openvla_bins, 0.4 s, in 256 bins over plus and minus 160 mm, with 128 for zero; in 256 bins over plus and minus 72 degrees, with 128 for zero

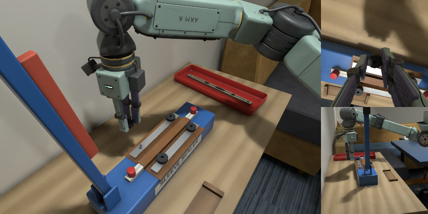R -77 31 496, 1 77 63, 37 -59 71, 24. Base. Camera 461, -2 -77 -63

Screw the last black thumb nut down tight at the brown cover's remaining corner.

139 137 117 127 104 108 32 128 128 128
